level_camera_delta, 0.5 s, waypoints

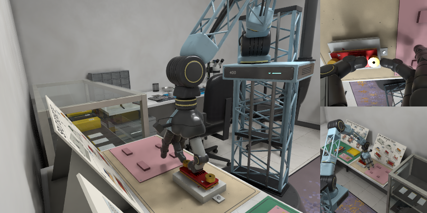R 63 316 536, -1 100 -1, -42 0 91, 26, tips 0 -26 157, 30 100 174, 0 24 160, -30 95 176. Camera 357, -1 24 97, 100 6 0

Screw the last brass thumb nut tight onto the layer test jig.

R499500501500383500507t500497501i500521486m500504500r500528482
